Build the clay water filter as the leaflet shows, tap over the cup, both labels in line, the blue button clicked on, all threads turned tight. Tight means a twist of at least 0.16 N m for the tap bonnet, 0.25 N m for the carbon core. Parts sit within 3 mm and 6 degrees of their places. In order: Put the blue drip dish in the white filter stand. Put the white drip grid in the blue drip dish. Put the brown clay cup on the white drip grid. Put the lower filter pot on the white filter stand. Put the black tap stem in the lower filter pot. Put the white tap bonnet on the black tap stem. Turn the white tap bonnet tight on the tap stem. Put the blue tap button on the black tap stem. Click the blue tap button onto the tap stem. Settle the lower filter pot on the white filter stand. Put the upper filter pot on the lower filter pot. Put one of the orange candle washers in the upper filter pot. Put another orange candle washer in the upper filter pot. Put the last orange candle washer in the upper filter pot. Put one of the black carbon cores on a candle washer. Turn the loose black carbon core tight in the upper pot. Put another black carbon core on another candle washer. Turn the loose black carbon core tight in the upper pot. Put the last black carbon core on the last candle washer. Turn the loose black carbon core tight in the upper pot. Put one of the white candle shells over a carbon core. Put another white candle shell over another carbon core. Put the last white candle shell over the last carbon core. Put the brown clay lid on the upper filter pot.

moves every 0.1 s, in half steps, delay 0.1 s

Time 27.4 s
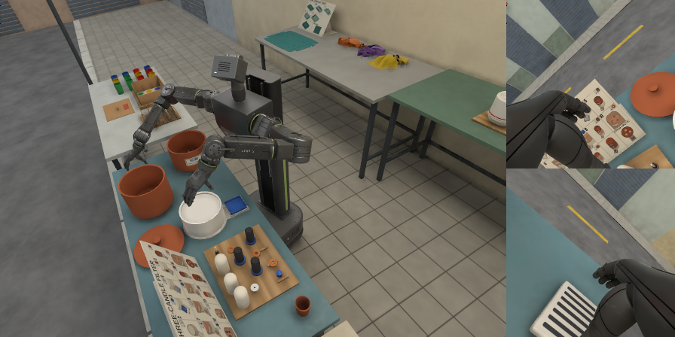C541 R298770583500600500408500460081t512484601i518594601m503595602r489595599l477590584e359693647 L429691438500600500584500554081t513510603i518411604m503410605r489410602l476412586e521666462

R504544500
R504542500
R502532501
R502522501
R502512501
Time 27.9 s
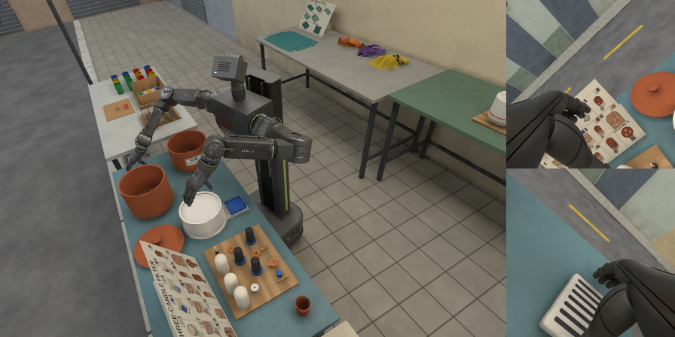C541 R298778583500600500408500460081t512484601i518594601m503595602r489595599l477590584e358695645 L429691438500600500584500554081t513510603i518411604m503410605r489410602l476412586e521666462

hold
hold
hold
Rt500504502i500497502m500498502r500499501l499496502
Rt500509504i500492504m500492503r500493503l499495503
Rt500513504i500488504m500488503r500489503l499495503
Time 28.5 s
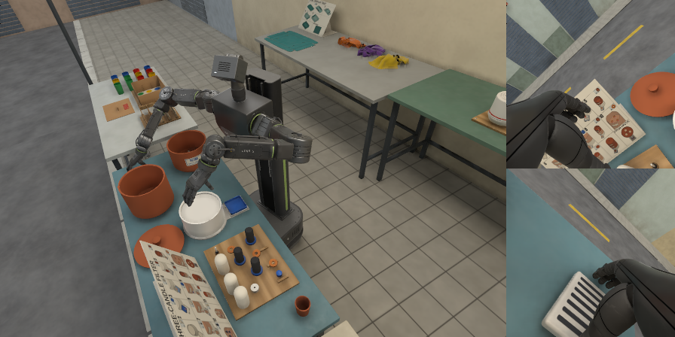C541 R298779583500600500408500460081t513487602i518592603m503592604r489593600l477585587e357696644 L429691438500600500584500554081t513510603i518411604m503410605r489410602l476412586e521666462

Rt500509502i500491502m500492501r500492502
Rt500505502i500498501m500500501r500495501
Rt500510502i500497501m500501500r500498500
Rt500518503i500492503m500498501
Rt500517503r500497500
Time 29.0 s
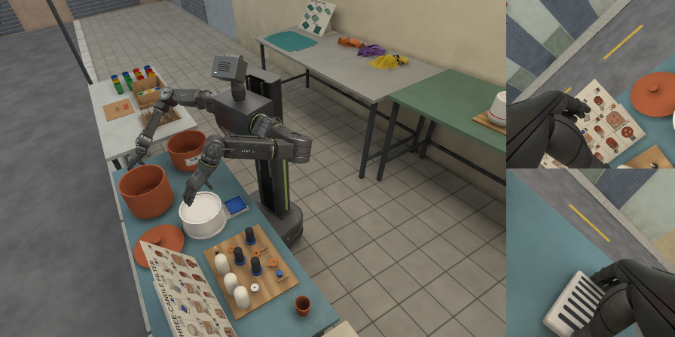C541 R298779583500600500408500460079t513495605i518586605m503587606r489585602l476583589e357696644 L429691438500600500584500554081t513510603i518411604m503410605r489410602l476412586e521666462

R502492501t500518502i500488502m500494500r500496501l500499501
R502460501m500495500
R502418501
R502384501i499490502
R504366500
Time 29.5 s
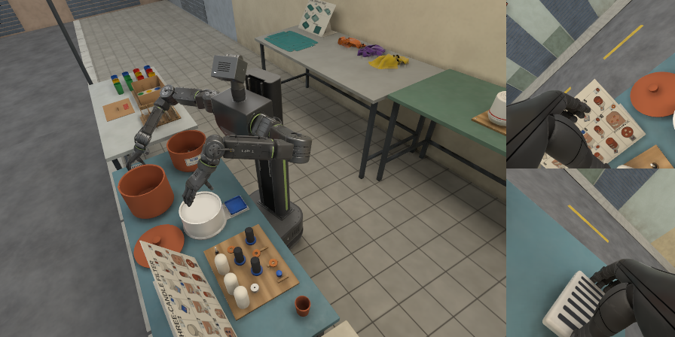C541 R298772583500600500408500460077t513495605i518584605m503585606r489585602l476581589e359695646 L429691438500600500584500554081t513510603i518411604m503410605r489410602l476412586e521666462

R507362497
R514362492500496500500
R529370480500492500500
R547380466500484500500
R569400449500476500500
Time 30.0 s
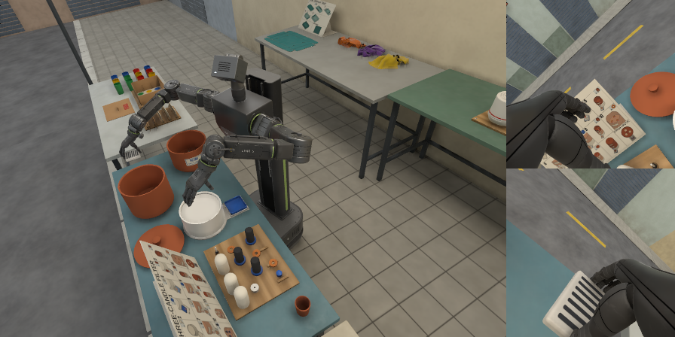C541 R301744581499600500409499458077t513495605i517585605m503585606r489585602l476581589e363691653 L429691438500600500584500554081t513510603i518411604m503410605r489410602l476412586e521666462

R587422436500470500500
R600448426501466498500
R608466421501464498500e490484482
R612478419499462497500e486482477
R613484417498462499500e481478469
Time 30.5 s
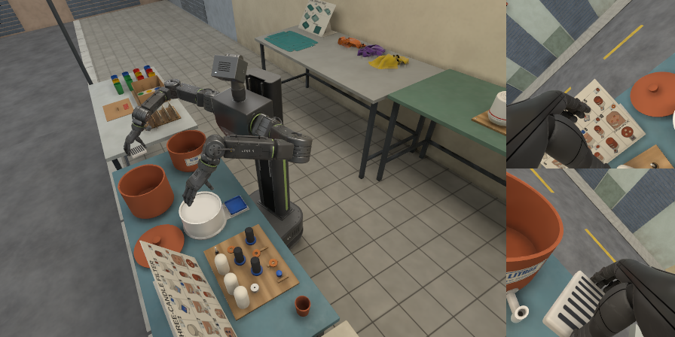C541 R319730567499600500421500439077t513495605i517585605m503585606r489585602l476581589e363689653 L429691438500600500584500554081t513510603i518411604m503410605r489410602l476412586e521666462

R613486417498460499500
R615486418500460500500
R616484419501460498500
R618486420499462497500
R619486423499462497500
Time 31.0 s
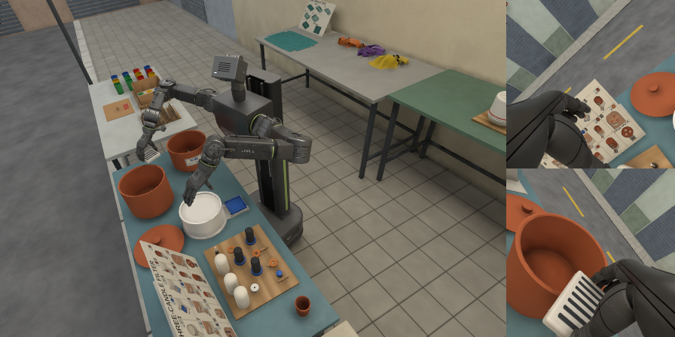C541 R343727550499600501441500419077t513495605i517585605m503585606r489585602l476581589e359684646 L429691438500600500584500554081t513510603i518411604m503410605r489410602l476412586e521667462

R619486426498462499500e473466426
R622486430498460499500t498518502i501490502r501497500
R623484431498460499500
R626484435499460497500
R625486436499460497500
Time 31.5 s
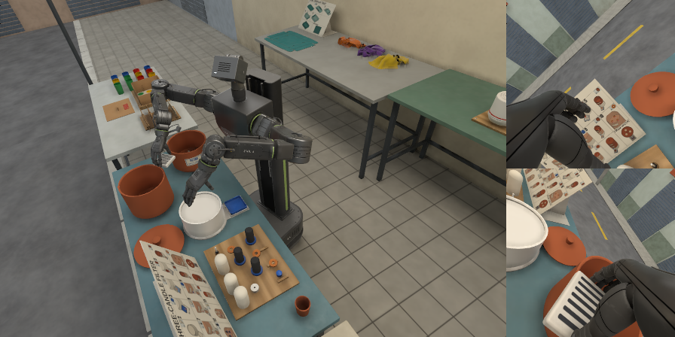C541 R367724534499600500466500406077t512495605i518585605m503585606r490585602l476581589e353678631 L429691438500600500584500554081t513510603i518411604m503410605r489410602l476412586e521667462

R627486440499462497500e490466395
R629486441498462499500t501518502i499491502r500496501e497460392
R629484444498462499500
R630484447498460499500
R631486449499460497500
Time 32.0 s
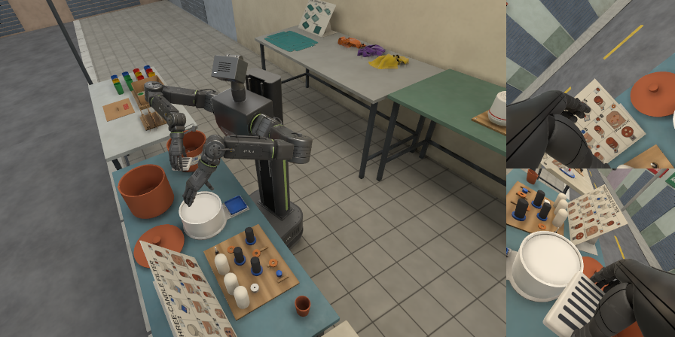C541 R393721522499600500493500400077t512495605i518585605m503585606r489585602l476581589e351670609 L430691438500600500584500554081t513510603i518411604m503410605r489410602l476412586e521666462

R632486451499460497500
R634486452499462497500e536472381
R633486453498462499500
R633490453498462499500
R632498455498462499500
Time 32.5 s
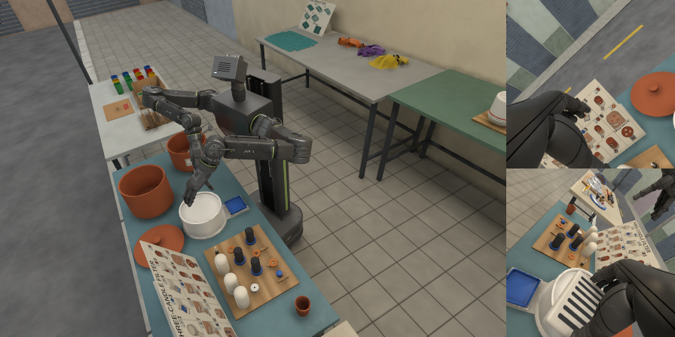C541 R420718511499600500521500402077t512495605i518585605m503585606r489585602l476581589e357664584 L430691438500600500584500554081t513510603i518411604m503410605r489410602l476412586e521666462

R625522458499464497500
R616548462499466497500
R590582469499474497500e547546409
R563608478498482499500
R537626490498490499500
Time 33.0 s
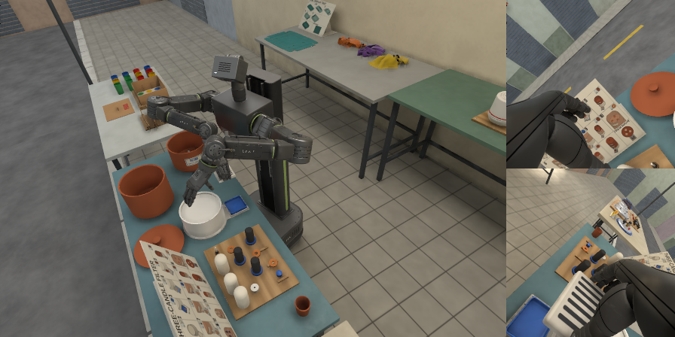C541 R444726503499600501543501410077t512495605i518585605m503585606r489585602l476581589e369666562 L430691438500600500584500554081t513510603i518411604m503410605r489410602l476412586e521666462

R518636497
R506640501
R502638504
R502628504e506596487 Le498502499
R502612504e508582491
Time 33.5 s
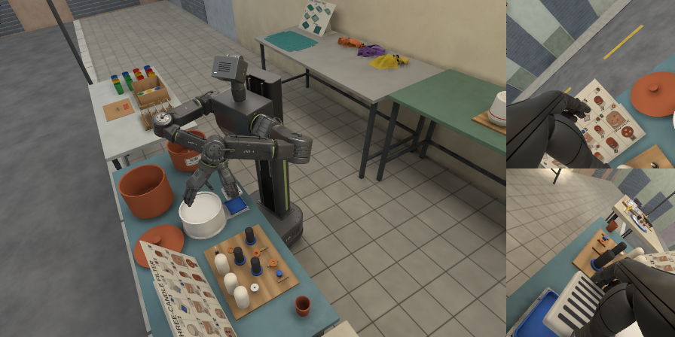C541 R447754502499600500546501411077t512495605i518585605m503585606r489585602l476581589e371685553 L430691438500600500584500554081t513510603i518411604m503410605r489410602l476412586e521666462

R501588503
R501562503
R501536503
hold
hold
